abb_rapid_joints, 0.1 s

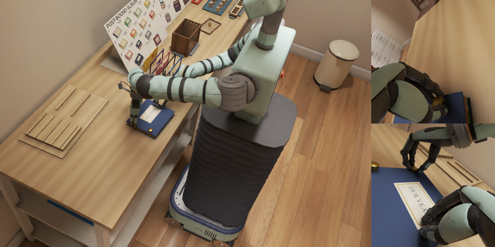R joints 21 21 -52 101 34 -58 55, 370 34 38, -8 33 -94, 88 47 9, 2, tips 13 32 105, 20 47 106, 6 47 105. L joints 76 23 -106 66 -125 108 -37, 437 173 38, 1 0 -100, 46 -89 0, 9, tips 13 -28 104, 20 -49 105, 4 -50 105. Torso joints 341. Base. Camera -69 1115 1322, 17 -62 -76, -91 -40 11
T_ROB_R: MoveAbsJ [21.2,21.1,-52.2,101.1,34.0,-57.5,55.0], vmax, fine, tool0;
T_ROB_R: g_MoveTo 2.4;
T_ROB_R: Set_thumb [12.9,31.6,104.6];
T_ROB_R: Set_index [19.6,46.6,105.8];
T_ROB_R: Set_middle [5.6,46.7,105.0];
T_ROB_L: MoveAbsJ [76.4,23.0,-106.4,66.1,-125.3,108.5,-36.7], vmax, fine, tool0;
T_ROB_L: g_MoveTo 9.2;
T_ROB_L: Set_thumb [13.3,-27.9,104.2];
T_ROB_L: Set_index [20.0,-49.4,105.2];
T_ROB_L: Set_middle [4.4,-50.0,104.6];
Set_torso [341.2];
Set_base [0.0,0.0,0.0];

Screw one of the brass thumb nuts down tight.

T_ROB_R: MoveAbsJ [21.3,20.9,-52.6,99.3,34.0,-56.3,54.4], vmax, fine, tool0;
T_ROB_R: g_MoveTo 10.2;
T_ROB_R: Set_thumb [13.1,32.0,104.6];
T_ROB_R: Set_index [19.7,45.9,105.3];
T_ROB_R: Set_middle [5.6,61.6,111.0];
T_ROB_L: MoveAbsJ [79.9,24.8,-112.4,77.8,-132.5,101.1,-42.2], vmax, fine, tool0;
T_ROB_L: g_MoveTo 0.0;
T_ROB_L: Set_thumb [11.3,-39.9,100.2];
T_ROB_L: Set_index [19.0,-44.4,103.2];
T_ROB_L: Set_middle [4.4,-46.0,102.6];
Set_base [-0.1,0.0,0.0];
